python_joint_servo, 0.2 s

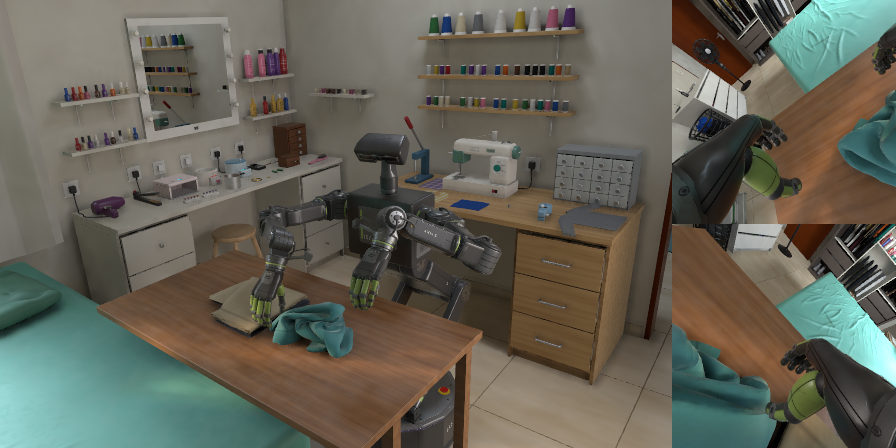R joints 93 13 -84 67 -112 73 -135, 623 -9 869, -8 -2 -100, 98 20 -8, 60, tips 15 9 125, 21 85 126, 4 84 125, -12 85 122, -27 87 109. L joints 93 52 -64 97 70 -90 40, 548 272 976, 0 0 -100, -100 0 0, 60, tips 15 -10 125, 21 -84 126, 4 -84 125, -12 -86 122, -27 -87 109. Torso joints 258. Base. Camera 1560 1026 1644, -72 -60 -34, -63 78 -5
right.servo_j([1.632, 0.219, -1.475, 1.169, -1.951, 1.281, -2.359])
right.gripper.move(0.060)
right.move_thumb(0.015, 0.009, 0.125)
right.move_index(0.021, 0.085, 0.126)
right.move_middle(0.004, 0.084, 0.125)
right.move_ring(-0.012, 0.085, 0.122)
right.move_little(-0.027, 0.087, 0.109)
left.servo_j([1.619, 0.910, -1.114, 1.685, 1.217, -1.575, 0.693])
left.gripper.move(0.060)
left.move_thumb(0.015, -0.010, 0.125)
left.move_index(0.021, -0.084, 0.126)
left.move_middle(0.004, -0.084, 0.125)
left.move_ring(-0.012, -0.086, 0.122)
left.move_little(-0.027, -0.087, 0.109)
torso.move(0.258)
base.move(0.000, 0.000, 0.000)

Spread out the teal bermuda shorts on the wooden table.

right.servo_j([1.628, 0.218, -1.477, 1.168, -1.953, 1.277, -2.358])
right.move_middle(0.004, 0.085, 0.125)
left.move_thumb(0.015, -0.009, 0.125)
left.move_middle(0.004, -0.085, 0.125)
left.move_ring(-0.012, -0.085, 0.122)
